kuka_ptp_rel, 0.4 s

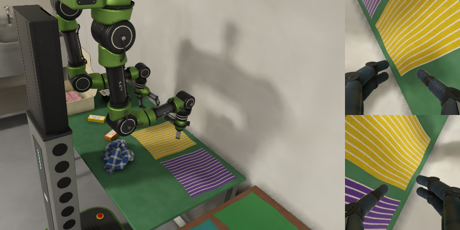R joints -2 0 97 -1 -103 -42, 504 -148 140, 38 44 -81, 61 54 58, 48, tips 0 -33 146, 12 32 147, -12 32 147. L joints -7 0 97 0 -102 -36, 503 115 141, 39 -43 -81, -61 53 -58, 47, tips 0 33 146, 12 -32 147, -12 -32 147. Torso joints 842. Base. Camera -410 -1186 1071, 54 66 -52, 80 -59 9

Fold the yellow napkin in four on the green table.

R: PTP_REL {A1 -3.69, A2 1.50, A3 -2.54, A4 1.01, A5 -4.10, A6 19.43}
R: GRIP(47.7)
L: PTP_REL {A1 -3.50, A2 2.04, A3 -3.11, A4 1.34, A5 -4.23, A6 19.05}
L: GRIP(47.4)
